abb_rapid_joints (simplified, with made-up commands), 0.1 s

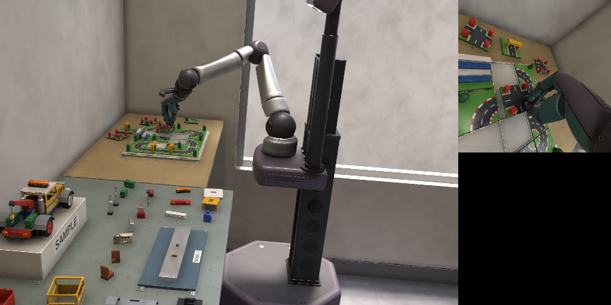R joints 63 45 89 110 -87 81 91, 509 -90 67, -6 -12 -99, 72 -69 4, 5, tips 15 36 124, 23 55 125, 6 57 125, -10 42 60, -22 40 54. Torso joints 493. Base. Camera 197 1762 623, 3 -94 -34, -100 -6 6
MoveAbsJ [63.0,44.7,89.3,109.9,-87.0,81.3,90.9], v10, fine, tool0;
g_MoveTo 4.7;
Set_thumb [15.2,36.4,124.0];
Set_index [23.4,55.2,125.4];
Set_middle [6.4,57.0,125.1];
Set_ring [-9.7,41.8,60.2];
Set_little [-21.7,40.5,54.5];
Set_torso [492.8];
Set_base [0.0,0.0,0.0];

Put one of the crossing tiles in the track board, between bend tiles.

MoveAbsJ [62.3,45.9,87.7,111.8,-89.7,80.3,93.1], v100, fine, tool0;
g_MoveTo 0.0;
Set_thumb [15.8,41.1,122.6];
Set_index [22.8,52.7,124.5];
Set_middle [6.4,54.0,123.1];
Set_ring [-9.8,41.5,60.5];
Set_little [-21.5,40.5,54.3];
Set_base [0.0,-0.1,0.0];
